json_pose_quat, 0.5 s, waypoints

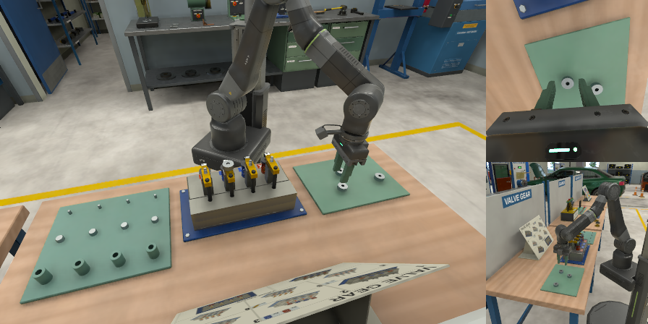R 203 461 71, 0 0 -100, -85 -53 0, 42. Base. Camera 819 437 561, -70 -34 -63, -43 90 -1
{"arm": {"position": [0.203, 0.461, 0.071], "rotation": [0.001, 0.874, -0.486, 0.002], "gripper": 0.042}, "base": [0.000, 0.000, 0.000]}

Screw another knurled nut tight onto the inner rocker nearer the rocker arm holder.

{"arm": {"position": [0.191, 0.479, 0.043], "rotation": [0.001, 0.879, -0.477, 0.000]}}
